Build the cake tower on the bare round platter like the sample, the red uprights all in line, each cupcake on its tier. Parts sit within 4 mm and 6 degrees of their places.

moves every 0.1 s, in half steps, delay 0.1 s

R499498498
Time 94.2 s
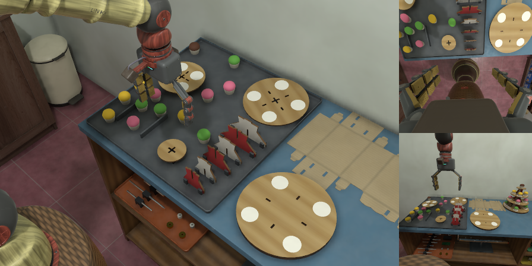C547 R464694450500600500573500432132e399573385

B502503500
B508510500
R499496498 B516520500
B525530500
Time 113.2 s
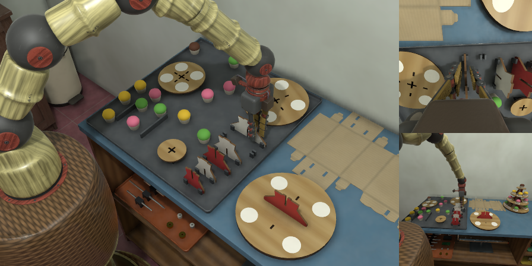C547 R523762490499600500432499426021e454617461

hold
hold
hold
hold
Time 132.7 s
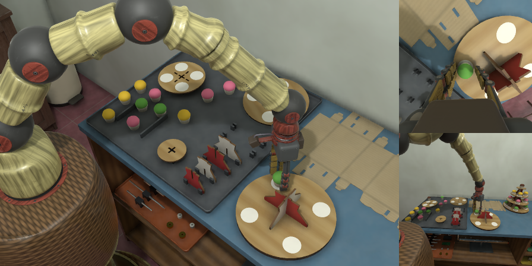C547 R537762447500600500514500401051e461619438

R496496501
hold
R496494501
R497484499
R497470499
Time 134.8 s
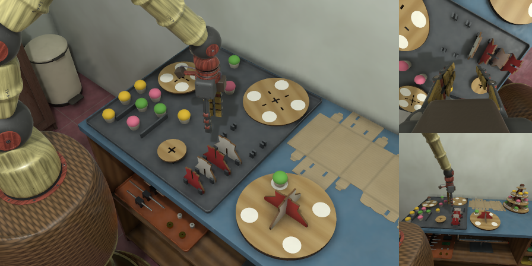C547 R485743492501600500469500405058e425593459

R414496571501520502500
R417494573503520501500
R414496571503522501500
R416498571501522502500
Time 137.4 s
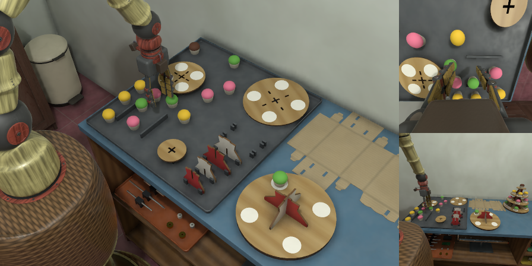C547 R448753526500600500432500427058e412596479

R515498512500538500500
R515496512500540500500
R513496513502540499500
R515496514502540499500
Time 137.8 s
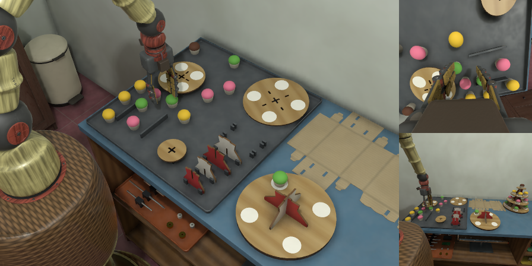C547 R450753530500600500414500448058e414598481

R515498514500540500500
R515498514500540500500
R513496514500538500500
R512496511500536500500
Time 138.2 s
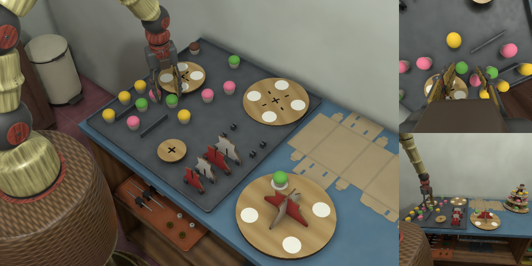C547 R454753533500600500403500475058e415599483

R512496511502532499500
R509496508502524499500
R505496503500516500500
hold
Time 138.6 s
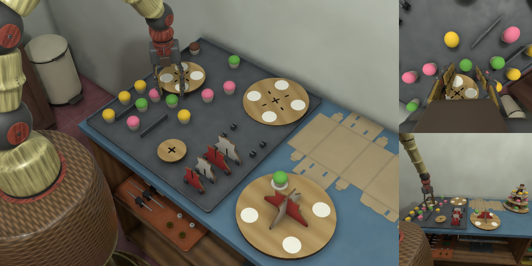C547 R456753535500600500400500495058e416600484

hold
hold
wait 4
R497506497
R496518495502500499500
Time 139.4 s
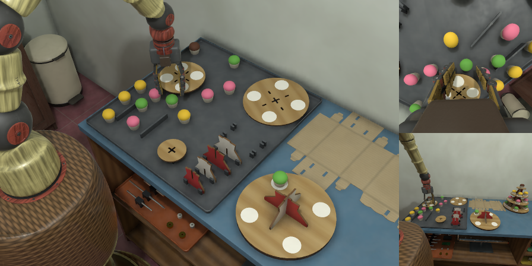C547 R456753535500600500400500497058e416600484

R496538495
R499548496
R499544496
R499528498
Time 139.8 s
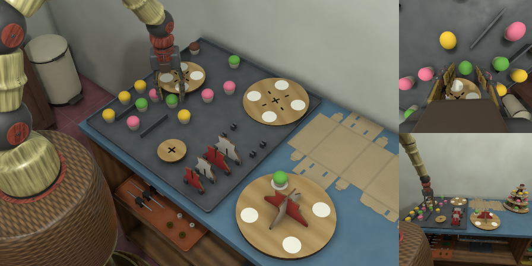C547 R455762535500600500400500497058e419606488

R499512496
hold
hold
R499496498500500500481
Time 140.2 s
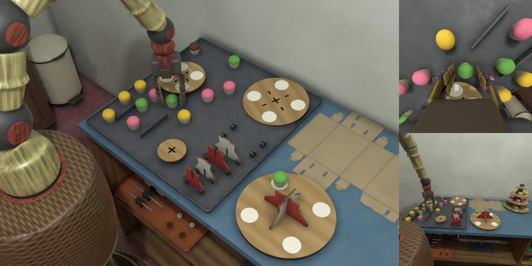C547 R455765535500600500400500497058e420607488

hold
hold
hold
hold
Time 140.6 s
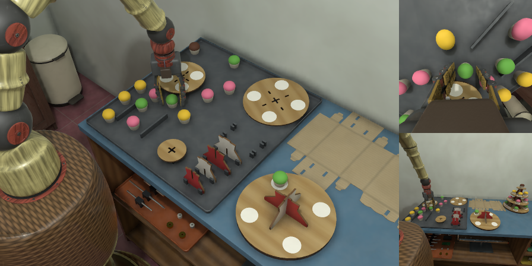C547 R455765535500600500400500497053e420607488

hold
hold
hold
hold
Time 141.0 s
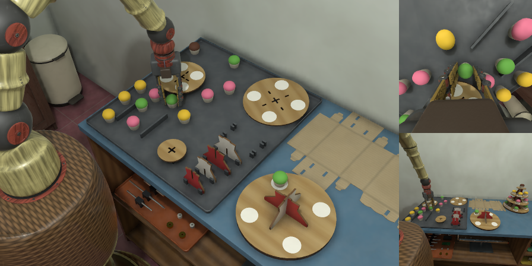C547 R455765535500600500400500497040e420607488

hold
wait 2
R501484496
R501466496
R502438493
